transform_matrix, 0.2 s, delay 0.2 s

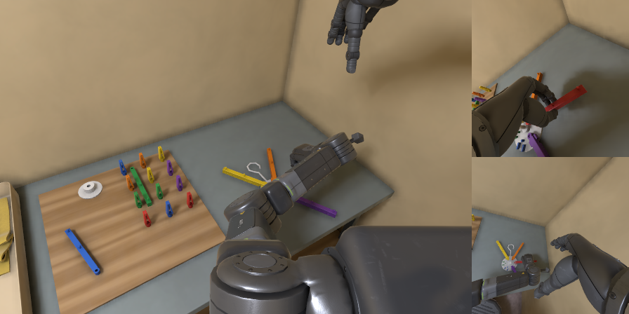R 435 43 506, -1 0 -100, 100 0 -1, 96, tips 15 -12 123, 21 106 124, 4 106 125, -13 107 122, -28 104 102. L 571 -3 44, 6 -5 -100, -86 -51 -3, 10, tips 15 -33 124, 24 -57 125, 6 -57 125, -10 -43 56, -22 -42 51. Base. Camera -97 260 741, 72 -4 -69, -2 -100 4
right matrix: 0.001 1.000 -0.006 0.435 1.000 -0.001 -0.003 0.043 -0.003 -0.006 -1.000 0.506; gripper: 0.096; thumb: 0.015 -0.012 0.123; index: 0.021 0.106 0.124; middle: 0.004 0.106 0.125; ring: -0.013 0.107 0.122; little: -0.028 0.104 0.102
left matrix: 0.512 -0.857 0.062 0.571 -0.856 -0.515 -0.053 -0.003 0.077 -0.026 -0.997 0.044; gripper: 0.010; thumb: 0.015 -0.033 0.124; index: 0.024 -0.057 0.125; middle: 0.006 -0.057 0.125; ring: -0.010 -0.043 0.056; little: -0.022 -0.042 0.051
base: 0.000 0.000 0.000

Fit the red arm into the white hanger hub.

right matrix: 0.001 1.000 -0.006 0.435 1.000 -0.001 -0.004 0.043 -0.004 -0.006 -1.000 0.505
left matrix: 0.513 -0.856 0.060 0.572 -0.855 -0.516 -0.051 -0.001 0.075 -0.025 -0.997 0.030; gripper: 0.000; thumb: 0.015 -0.043 0.121; index: 0.023 -0.052 0.124; middle: 0.006 -0.052 0.123; ring: -0.011 -0.044 0.055; little: -0.021 -0.041 0.052
